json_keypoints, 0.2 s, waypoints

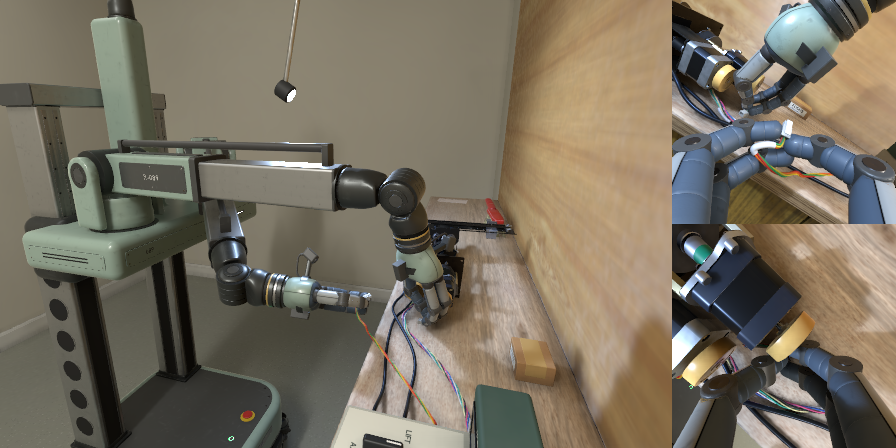R 783 -218 882, 21 22 -95, 74 -67 1, 0, tips 0 -5 145, 12 4 147, -12 3 146. L 686 -278 917, 99 15 -8, 17 -86 48, 0, tips 0 8 129, 12 -9 132, -12 1 129. Camera 813 -854 1224, -30 92 -27, 95 31 0
{"right": {"points": [758.4, -244.6, 996.1, 775.8, -211.2, 881.7, 790.6, -224.5, 881.8], "thumb": [0.0, -5.1, 145.4], "index": [11.5, 4.4, 147.2], "middle": [-11.5, 2.9, 146.3]}, "left": {"points": [567.5, -295.4, 926.4, 687.4, -286.4, 921.5, 684.1, -269.2, 911.8], "thumb": [0.0, 8.3, 129.4], "index": [11.5, -9.3, 131.8], "middle": [-11.5, 1.5, 129.1]}}

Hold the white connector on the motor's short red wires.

{"right": {"points": [755.5, -247.3, 998.8, 772.9, -213.5, 884.6, 788.5, -226.1, 884.9], "thumb": [0.0, 0.3, 142.9], "index": [11.5, -1.2, 144.6], "middle": [-11.5, -0.6, 144.6]}, "left": {"points": [567.6, -295.5, 926.2, 687.5, -286.5, 921.4, 684.2, -269.3, 911.7], "thumb": [0.0, 1.4, 125.1], "index": [11.5, -0.2, 127.4], "middle": [-11.5, 3.8, 127.4]}}
